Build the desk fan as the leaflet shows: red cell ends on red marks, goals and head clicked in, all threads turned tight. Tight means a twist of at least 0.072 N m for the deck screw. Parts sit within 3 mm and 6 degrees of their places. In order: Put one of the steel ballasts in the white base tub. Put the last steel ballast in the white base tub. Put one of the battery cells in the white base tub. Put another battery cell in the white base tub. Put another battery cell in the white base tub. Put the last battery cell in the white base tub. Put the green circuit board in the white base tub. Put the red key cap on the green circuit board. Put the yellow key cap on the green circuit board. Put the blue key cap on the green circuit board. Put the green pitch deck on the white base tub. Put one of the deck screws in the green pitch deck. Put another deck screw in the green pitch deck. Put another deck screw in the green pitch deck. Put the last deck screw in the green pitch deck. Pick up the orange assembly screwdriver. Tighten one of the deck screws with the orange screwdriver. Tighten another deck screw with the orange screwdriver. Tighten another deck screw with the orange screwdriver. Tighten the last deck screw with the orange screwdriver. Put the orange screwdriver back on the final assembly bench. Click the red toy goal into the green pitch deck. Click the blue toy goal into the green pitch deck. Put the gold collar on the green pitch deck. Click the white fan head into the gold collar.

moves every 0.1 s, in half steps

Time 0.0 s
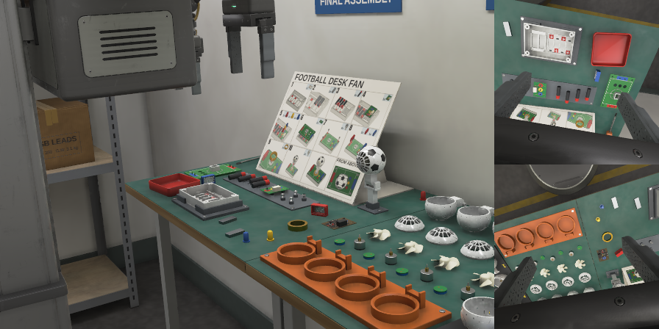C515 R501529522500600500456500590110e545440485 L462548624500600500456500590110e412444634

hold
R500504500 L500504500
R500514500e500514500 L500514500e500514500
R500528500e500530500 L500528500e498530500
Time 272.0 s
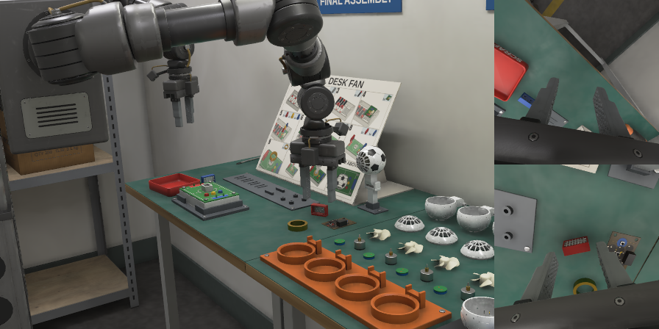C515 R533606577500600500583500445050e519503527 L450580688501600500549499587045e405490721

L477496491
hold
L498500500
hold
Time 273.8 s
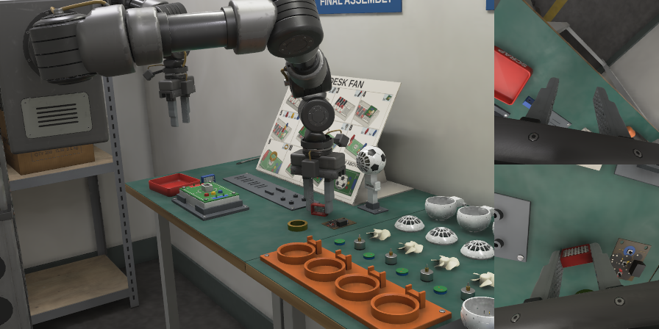C515 R533613577500600500583500445035e519508528 L448580687500600500549500587045e403490721

R496466501
R481442510500492500500
R461426521500480500500
R437436536498468500500
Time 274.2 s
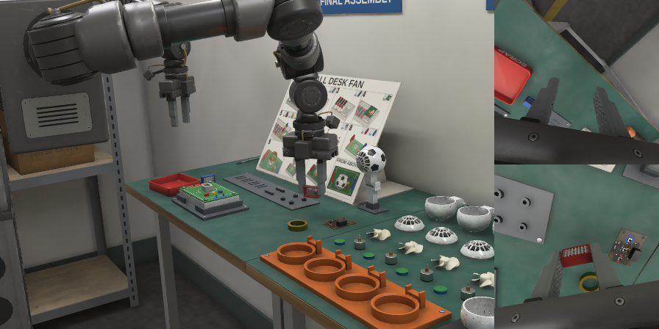C515 R528601580500600501588500452035e518500527 L448580687500600500549500587045e403490721

R417454550498458500500
R404476556498452502500
R402488558500450502500 L500500500
R400498558500452502500e477488568
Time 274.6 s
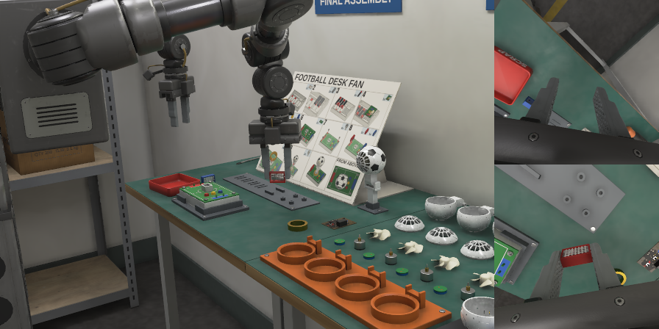C515 R509596591500600500599500483035e515494537 L448580687500600500549500587045e403490721

R402498556500452500500e473488571
R400498558500452500500e466488578
R400498558502452500500
R400500558500452502500
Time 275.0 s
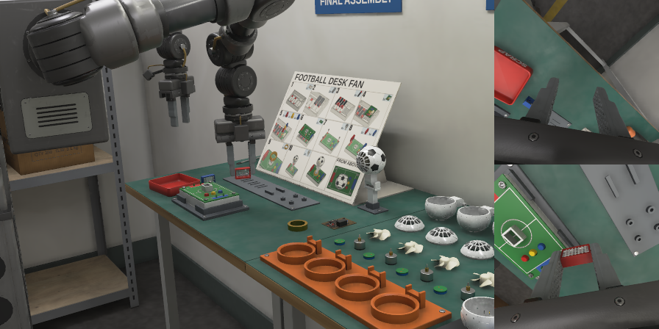C515 R489596603500600500599500517035e509492553 L448580687500600500549500587045e403490721

R402500556500452502500
R406500554500456500500
R411502551502460500500
R422506544500472500500
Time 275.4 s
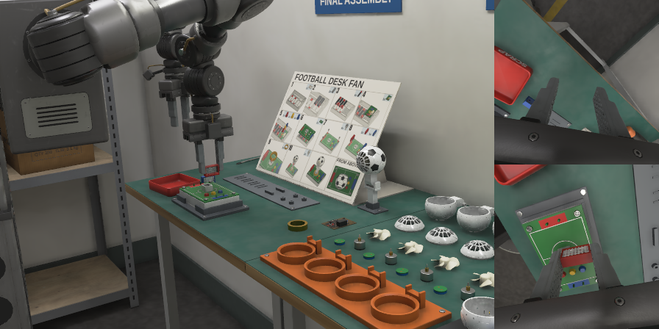C515 R471596614500600500589500545035e499492568 L448580687500600500549500587045e403490721

R433510538500482500500
R456516525
R480518512
R496514501
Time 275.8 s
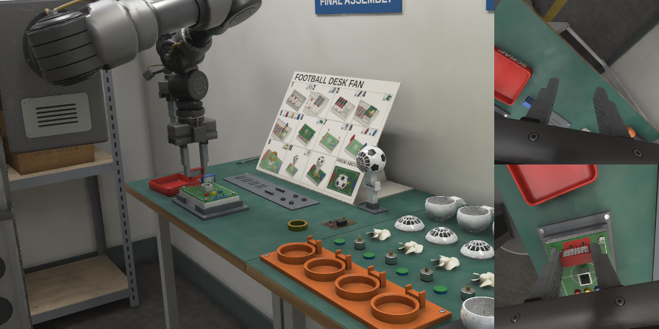C515 R463599618500600500587500550035e493495576 L448580687500600500549500587045e403490721

hold
hold
hold
hold
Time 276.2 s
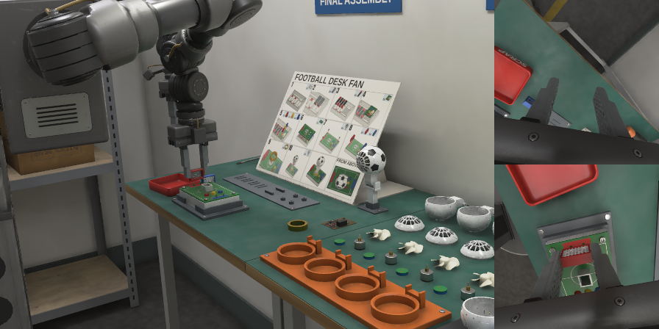C515 R463600618500600500587500550035e493496576 L448580687500600500549500587045e403490721

R500506500500498500500
R500514500
R500518500500498500500
R500518500
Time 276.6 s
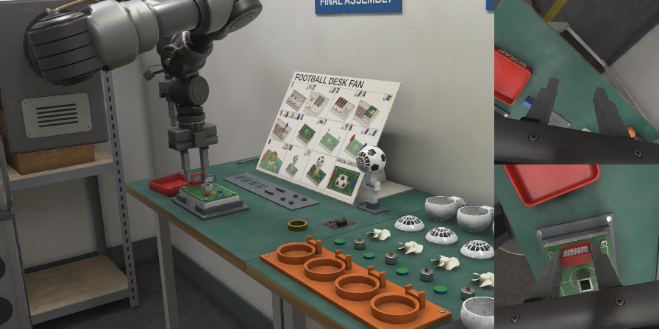C515 R463602618500600500586500551035e493498577 L448580687500600500549500587045e403490721

R500516500
R500514500
R500510498e506516497
hold
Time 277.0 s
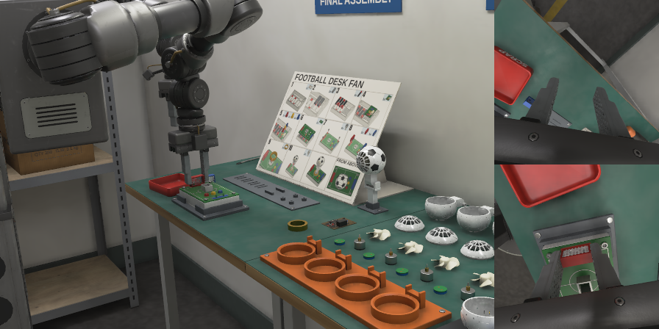C515 R463603618500600500586500551035e493500577 L448580687500600500549500587045e403490721

hold
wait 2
R500502500
R500494500
hold
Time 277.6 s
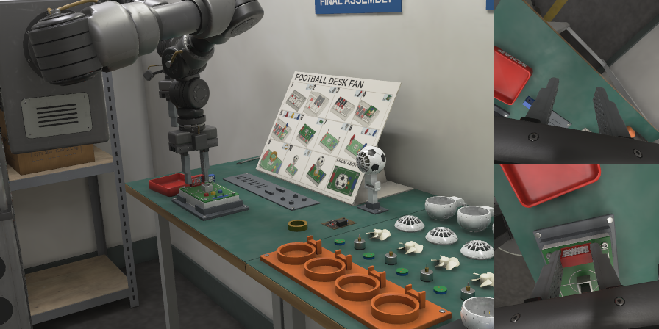C515 R463603618500600500586500551035e493500577 L448580687500600500549500587045e403490721

hold
hold
R500500498
R500502498500500500511
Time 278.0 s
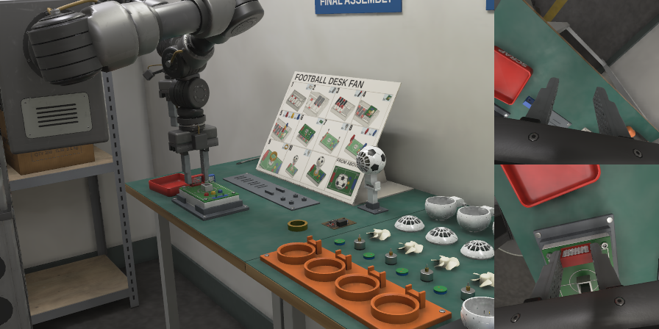C515 R463603618500600500586500551035e493500576 L448580687500600500549500587045e403490721

hold
R500500500
hold
R500498500 L501500496500500500497
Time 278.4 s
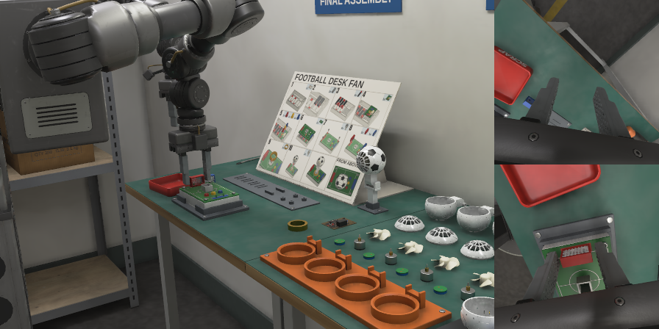C515 R463603618500600500586500551046e494500576 L448580687500600500549500587045e403490721

R500486500 L508506485500502500500
R501470496 L518514468500506500500
R511452479 L531524444500516500500
R524442455 L543530421500528500500
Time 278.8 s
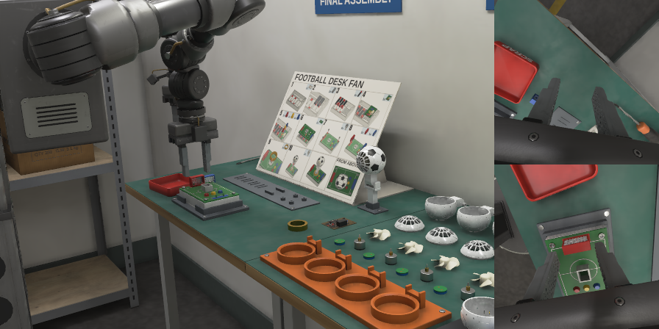C515 R464596616500600500586500551046e495496574 L452584679500600500555500583042e411490719

R542446423 L551538404500540500500e614508448
R558460395 L556542398500544500500
R564474377 L553550402500546500500
R567480374498502500500e558472378 L548558409500544500500
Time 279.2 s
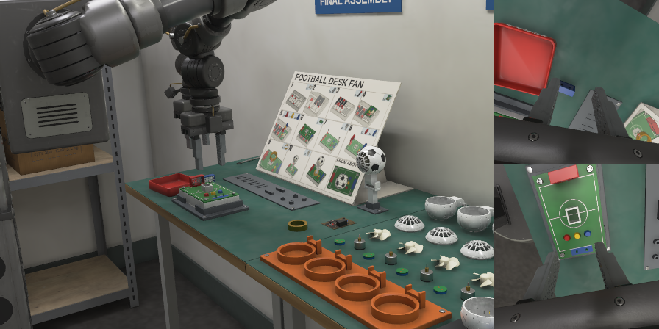C515 R475589595500600501586500551046e505488556 L463593659500600500578500563042e433494707

R567482376e551474371 L535566430500536500500
R564484377498502500500e542476366 L524564453498526500500
R565484375e532482359 L513552477498514500500
R565484375e523486352 L505536493
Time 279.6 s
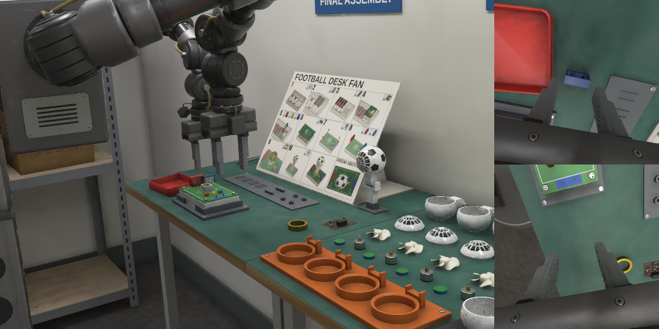C515 R489585570500600501587500550046e514483529 L468605651499600500587501549042e446503698

R565484375498502500500e512490346 L500518500500500498500
R567484376e500492341
R564484377500502500500e486496345
R561484385e474496356
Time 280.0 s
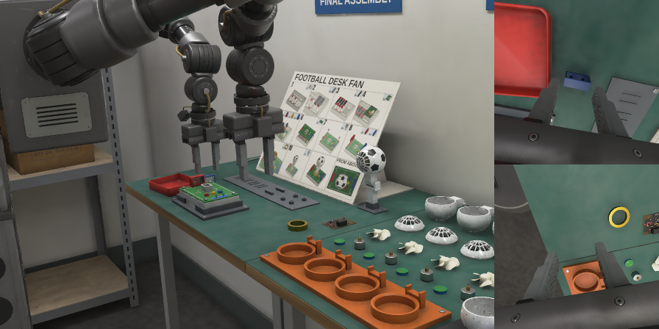C515 R502582545500600501587500549046e514482497 L467606651500600500587500550042e446505698

R554488398
R543490419e474514404
R531492444e481518431
R519496464e489522458 L500502500
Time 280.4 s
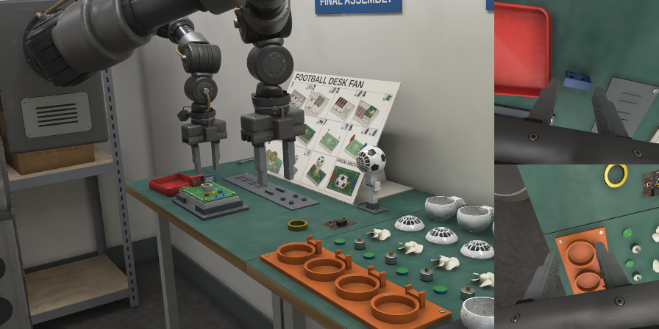C515 R509580530500600501587500549046e509484476 L467606651500600500587500550042e446505698

R510498483
hold
hold
hold
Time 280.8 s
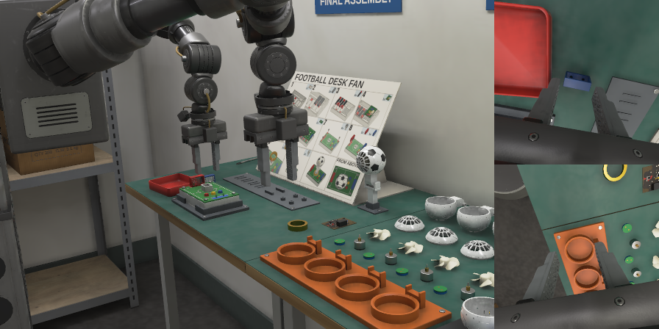C515 R510580528500600501587500549046e508485473 L467606651500600500587500550042e446505698

hold
L500514500
L500528500500502500500
L500534502
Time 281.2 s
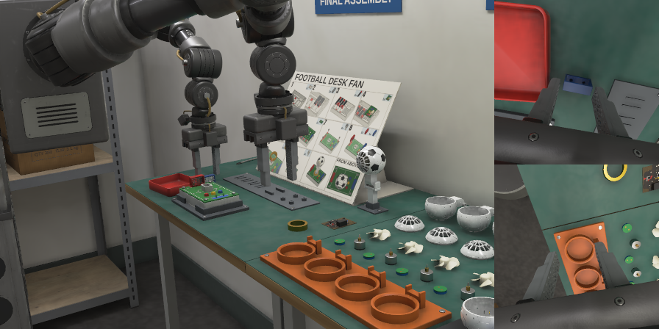C515 R510580528500600500587500549046e508485473 L467610651500600500587500549042e446508698

L500526502
L500514500
L498506500500500500488
L500502500
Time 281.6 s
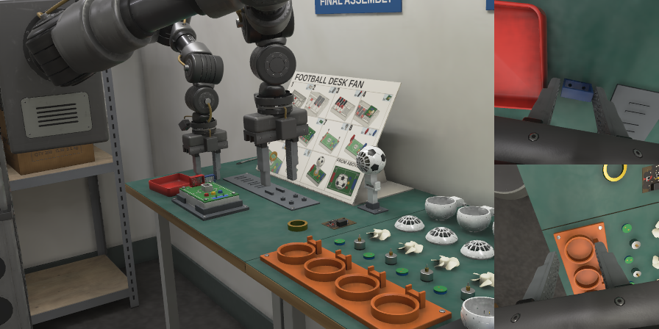C515 R510580529500600500587500549046e508485473 L467613651500600500587500549038e447510698

hold
hold
L500498500
L500488500500500500494
L500472498
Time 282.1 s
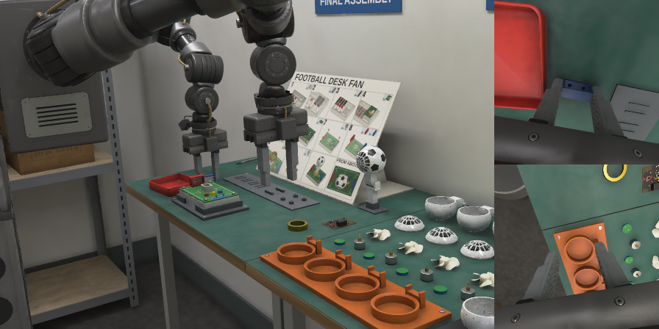C515 R510580529500600500587500549046e508485473 L468612651500600500587500549035e447510698

L501446492e501452496
L503426478
L511420447
L516428411
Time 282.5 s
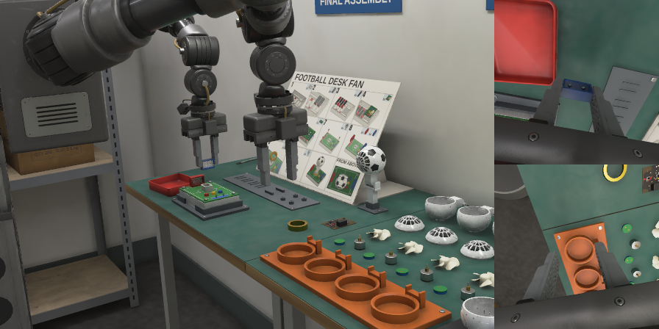C515 R510580529500600500587500549046e508485473 L468599646500600500587500549035e448500695

L521452384
R500500498 L525476372e571482390
L525494368500498500500e568494382
L523498370
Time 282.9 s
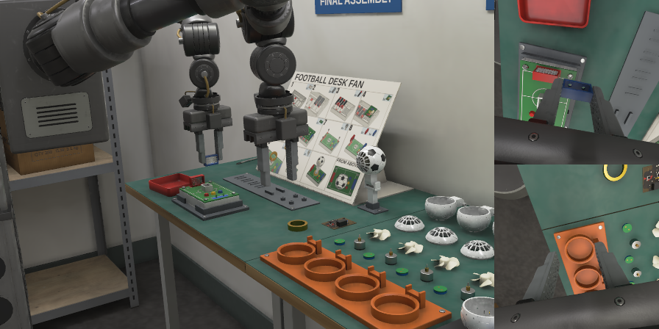C515 R510580528500600500587500549046e508485473 L473592622500600500587500549035e462495674

L522504374
L522508378
L517518397
L514528421
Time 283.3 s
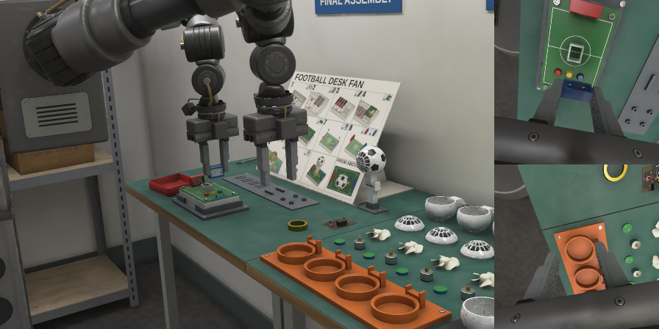C515 R510580528500600500587500549046e508485473 L477594598499600501587500550035e470498652

L508530457
L502528484e505514478
L500516500e501504494
L500506502e500502498
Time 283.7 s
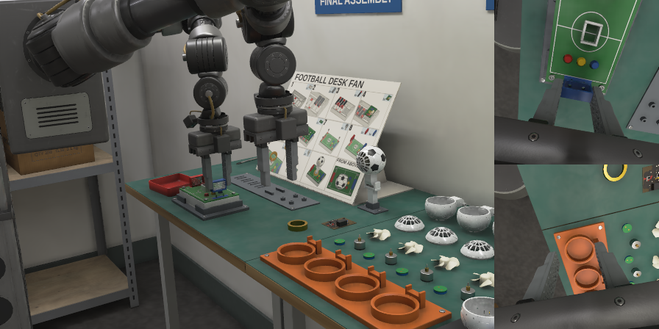C515 R510580529500600500587500549046e508485473 L478600592500600500587500550035e471502645

hold
L500500500
hold
L500504500
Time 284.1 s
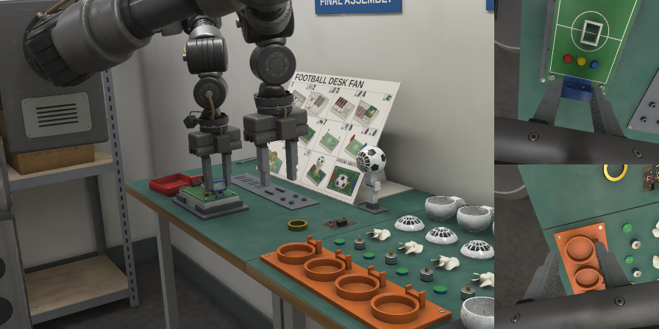C515 R510580528500600500587500549046e508485473 L478600592500600500587500550035e471502645

L502510500
L502516500
L500518500
L500516500
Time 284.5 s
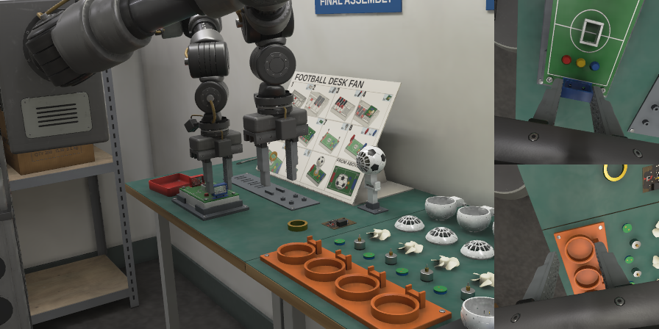C515 R510580528500600500587500549046e508485473 L478602592500600500587500550035e472504645

L500514500
L500512500
hold
hold
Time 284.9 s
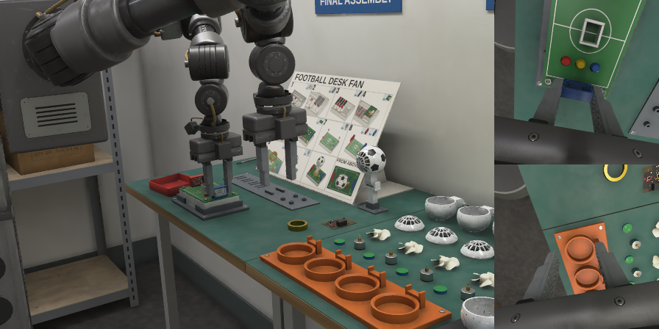C515 R510580528500600500587499549046e508485473 L478603592500600500587500550035e472505645

hold
L500502500
L498496500
L500494500
hold
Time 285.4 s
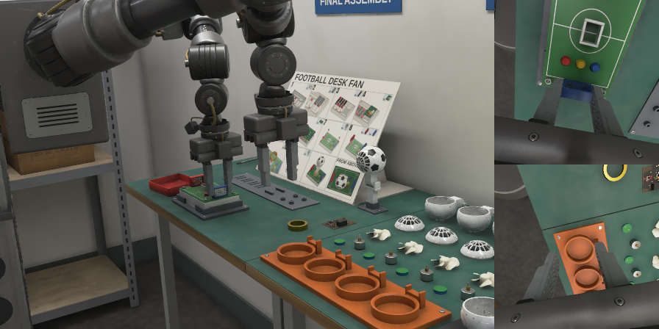C515 R510580528500600500587500549046e508485473 L478603592500600500587500550035e472505645

hold
hold
hold
L498502500
L498504500500500500511
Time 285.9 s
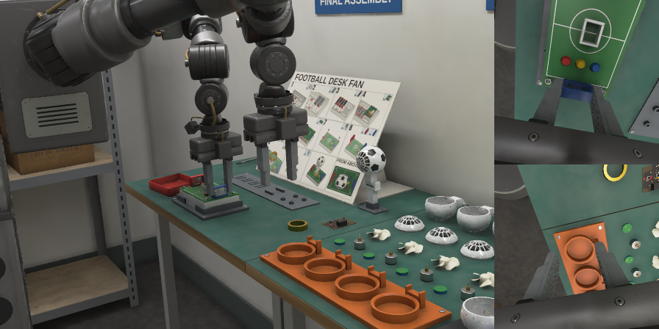C515 R510580528500600500587500549046e508485473 L478603592500600500587500550035e472505645

hold
hold
hold
R500500502500502500507 L500498500
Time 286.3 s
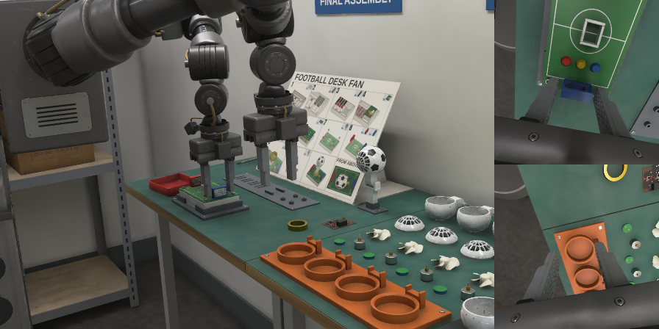C515 R510580528500600500587500549046e508485473 L478603592500600500587500550046e472505645

R504506513 L500488500
R509514527 L499474504
R516526550500506500500 L496454518
R521536571500512500500 L489442537
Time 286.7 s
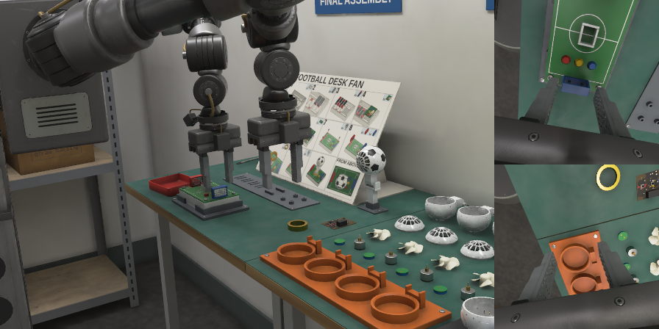C515 R513584535500600501589500546053e511487479 L478597594500600500587500550046e471502647

R527546590500518500500 L479444572
R528554596500522500500 L468456605e465456598
R527566590500524500500 L464466624e453460617
R521572575500522500500 L462476626
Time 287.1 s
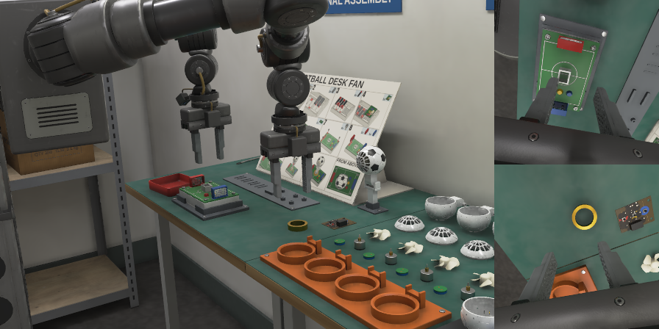C515 R518596553499600500595501532053e518494498 L472588614501600499587500550046e465493665

R514572550500516500500 L460480626
R509564527500510498500 L460480626
R505548511500506498500e505530523 L459480628
R502532502 L462480626
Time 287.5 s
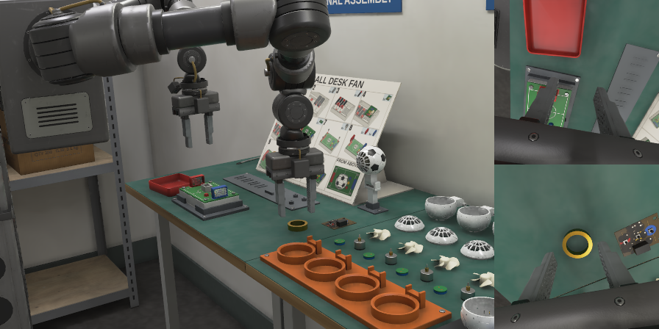C515 R520607559500600500597500525053e520504508 L464584640500600499587500550046e450490690

R500514500 L462482622
L463484614e398490584
R500500500 L469484599e407488565
L476486578
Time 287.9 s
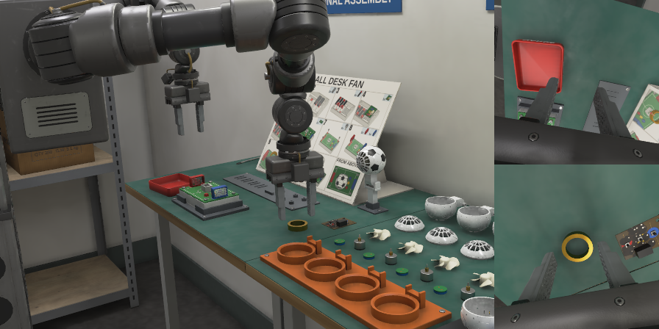C515 R520609559500600500597500525053e520505508 L457581662500600499587500550046e430488708

L483490554
L491494535
L496498518
hold
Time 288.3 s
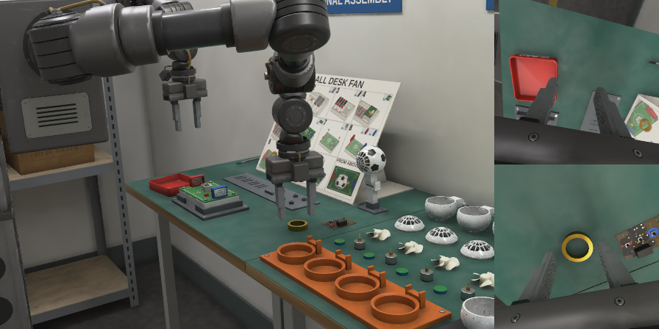C515 R520609559500600500597500525053e520505508 L455580668500600499587500550046e421488713

hold
hold
R502510500
R502522500
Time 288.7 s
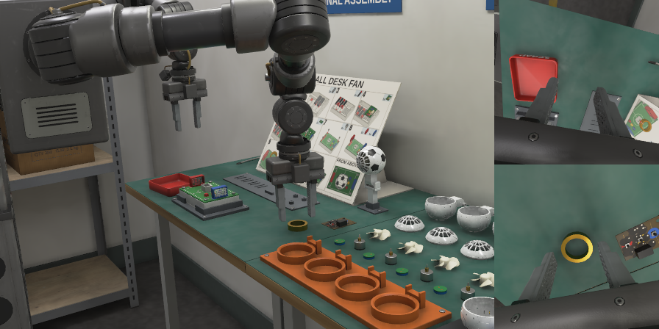C515 R520610559500600500597500525053e520506508 L455580668500600500587500550046e421488713

R502526500
R500520500
R500512502
R498506502502500500484
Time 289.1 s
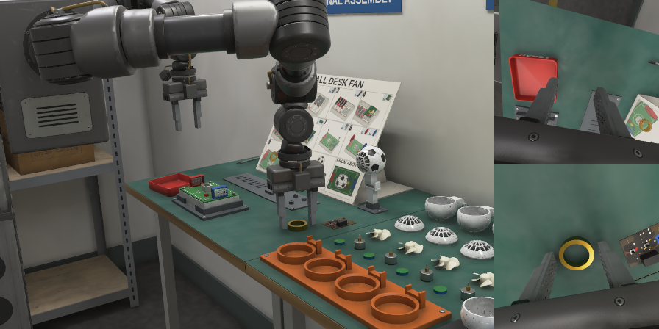C515 R520614559500600500597500525053e520509509 L455580668500600500587500550046e421488713

R500500500
R500500498500500500500
hold
hold
R500500500
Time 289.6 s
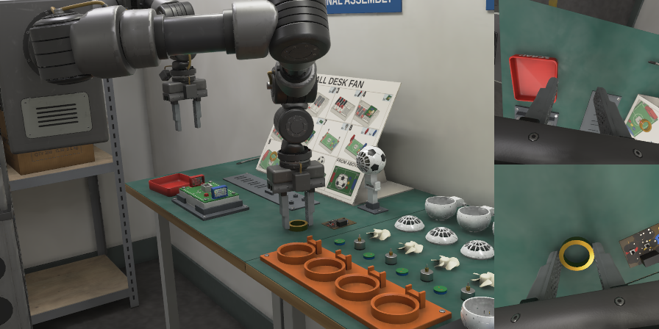C515 R520614559500600500597500525041e520509509 L455580668500600500587500550046e421488713

R500498500500500500496
R500488500
R500472502
R495448505
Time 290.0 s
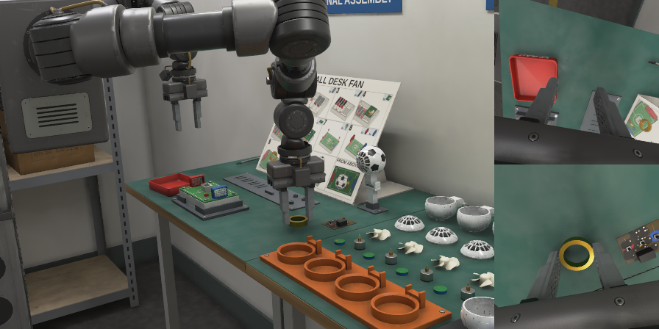C515 R520610559500600500597500525040e520507508 L455580668500600500587500550046e421488713

R484432512500502500500
R463422534500506500500
R440428555500512500500e494450548
R422450575500514500500e492464578
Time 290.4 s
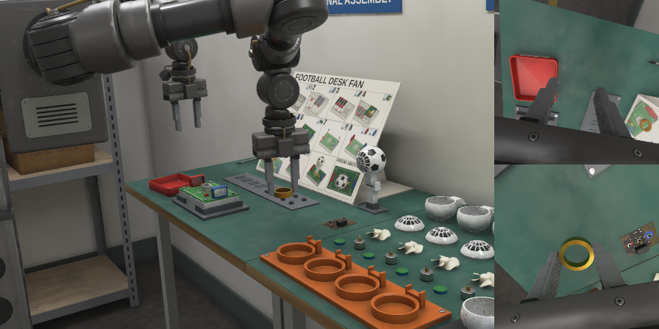C515 R512596567500600501598499520040e519498512 L455580668500600500587500550046e422488713

R410474585498514502500e489480597
R406490591500514502500e484498611
R406496589500514500500e480504610
R408500585500514500500e474508610
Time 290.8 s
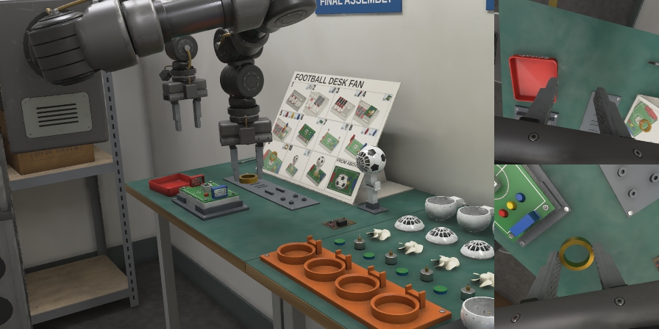C515 R493594585500600500599500510040e516496533 L455580668500600500587500550046e421488713

R409502583500514500500e468508607
R413502581502512500500e463510600
R420506576500512500500e460514594
R431512566e459518583
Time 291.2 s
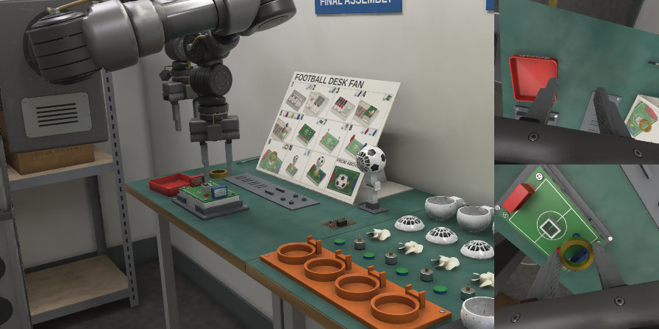C515 R476594601500600500600500501040e509498554 L455580668500600500587500550046e422488713

R445518551500506500500e465516564
R466522530
R484522512
R498516502
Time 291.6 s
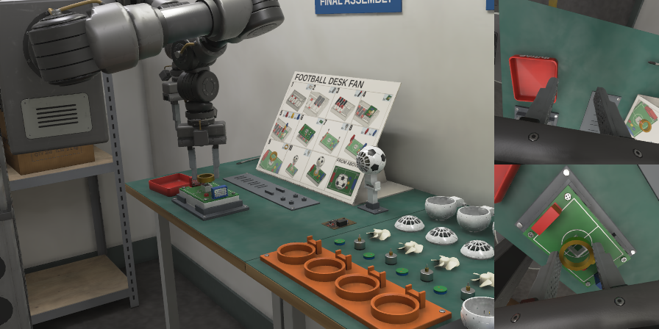C515 R470599606500600500600500500040e504501564 L455580668500600500587500550046e421488713

hold
hold
hold
R498506500
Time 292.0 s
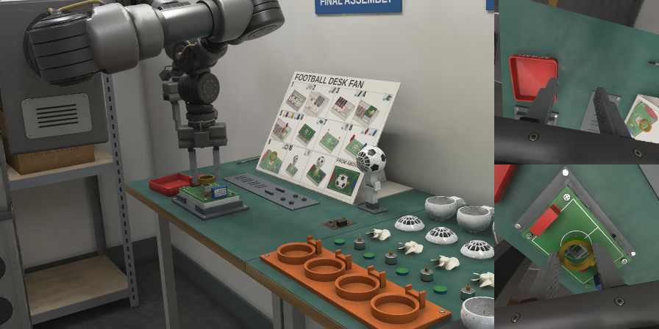C515 R470599606500600500600500500040e504502564 L455580668500600500587500550046e421488713

R498514498
R500520498
R500520498
R500518500
